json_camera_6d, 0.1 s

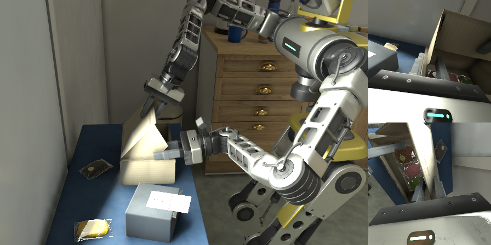R -109 -19 1038, -53 78 33, -84 -43 -33, 23. L -77 83 974, -99 15 -6, -12 -46 88, 30. Base. Camera 625, 4 -89 -45
{"right": {"position": [-0.109, -0.019, 1.038], "rotation": [0.122, 0.453, -0.883, -0.840, -0.426, -0.335], "gripper": 0.023}, "left": {"position": [-0.077, 0.083, 0.974], "rotation": [-0.102, -0.878, -0.467, -0.120, -0.455, 0.882], "gripper": 0.030}, "base": [0.000, 0.000, 0.000]}

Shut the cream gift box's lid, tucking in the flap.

{"right": {"position": [-0.109, -0.019, 1.038], "rotation": [0.121, 0.452, -0.884, -0.841, -0.427, -0.334], "gripper": 0.022}, "left": {"position": [-0.074, 0.083, 0.974], "rotation": [-0.101, -0.878, -0.468, -0.118, -0.456, 0.882], "gripper": 0.030}, "base": [0.000, 0.000, 0.000]}
